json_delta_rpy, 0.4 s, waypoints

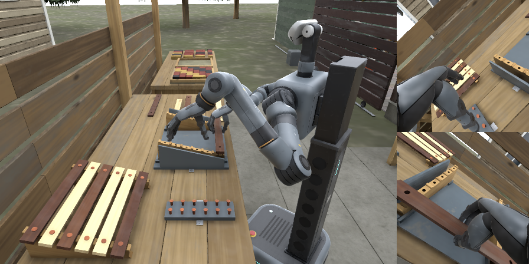R 369 182 81, -1 8 -100, 77 64 4, 33, tips 17 21 123, 26 70 125, 6 70 125, -15 70 120. L 220 560 264, 0 -1 -100, -87 -49 0, 96, tips 17 13 122, 29 -106 123, 6 -107 125, -18 -107 121. Base. Camera -332 1147 702, 58 -67 -47, -76 -65 -1

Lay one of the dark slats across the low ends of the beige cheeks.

{"right": {"position": {"x": 4.3, "y": 3.8, "z": -19.8}, "rotation": {"roll": -0.5, "pitch": -0.8, "yaw": 0.1}, "grip": 0.19, "thumb": {"thumb_x": 2.3, "thumb_y": 21.2, "thumb_z": -5.1}, "index": {"index_x": -1.0, "index_y": -12.2, "index_z": -3.0}, "middle": {"middle_x": 0.0, "middle_y": -6.0, "middle_z": -1.7}, "ring": {"ring_x": -0.1, "ring_y": -2.3, "ring_z": -0.6}}}
